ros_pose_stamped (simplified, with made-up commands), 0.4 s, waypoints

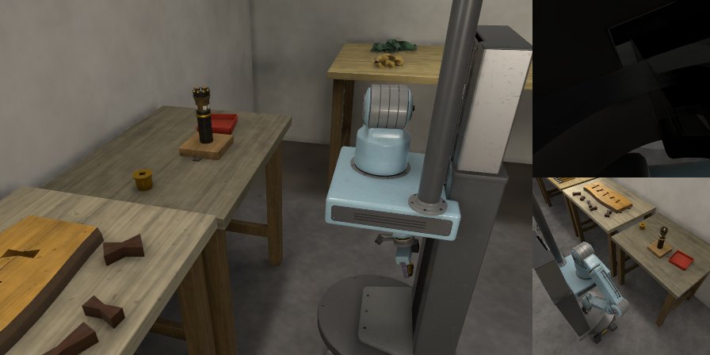R -74 -75 449, -27 4 -96, 13 99 1, 50. Base. Camera 68 1087 1419, 26 -83 -49, -96 -28 -3
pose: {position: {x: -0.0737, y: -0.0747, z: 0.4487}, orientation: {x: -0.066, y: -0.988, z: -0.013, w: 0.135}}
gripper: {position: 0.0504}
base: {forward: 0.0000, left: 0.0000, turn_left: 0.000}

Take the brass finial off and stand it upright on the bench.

pose: {position: {x: 0.0598, y: -0.1479, z: 0.4819}, orientation: {x: -0.024, y: -0.991, z: -0.014, w: 0.131}}
gripper: {position: 0.0409}
